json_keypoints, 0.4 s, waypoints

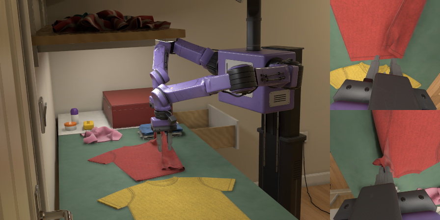R 410 -209 915, 0 0 -100, 99 -13 0, 3. L 519 42 881, 0 0 -100, -97 24 0, 30. Base. Camera 1212 1486 1398, -43 -88 -22, -90 44 -4
{"right": {"points": [409.6, -208.5, 1035.5, 398.5, -207.2, 915.4, 421.3, -210.2, 915.5]}, "left": {"points": [519.1, 42.4, 1000.8, 494.7, 48.3, 880.8, 542.8, 36.3, 880.7]}, "base": [0.0, 0.0, 0.000]}

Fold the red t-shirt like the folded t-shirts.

{"right": {"points": [409.8, -208.8, 1035.5, 399.2, -207.5, 915.5, 420.9, -210.4, 915.5]}, "left": {"points": [512.0, 31.8, 931.3, 488.5, 41.2, 811.4, 534.5, 22.9, 811.2]}}
